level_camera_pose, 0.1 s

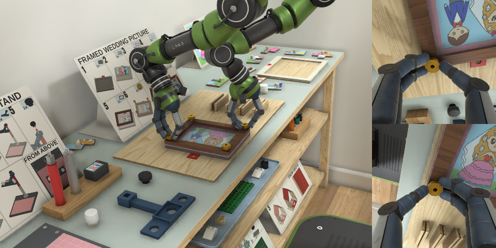R 133 632 1275, 0 100 1, -100 -1 9, 16, tips 0 -17 145, 12 16 146, -12 15 146. L -95 631 1237, 1 100 2, 71 1 -71, 15, tips 0 16 145, 12 -16 146, -12 -16 146. Base. Camera 684, -3 44 90, 100 8 0
R533658569500600501400499509016t500500500i500500500m500500500 L476658559501600502571501429015t500500500i500500500m500500500 B500500500

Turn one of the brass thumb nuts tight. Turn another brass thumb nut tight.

R533658568500600500427500568001t500509497i500494498m500495499 L476658559500600500513500401001t500491496i500505499m500507498
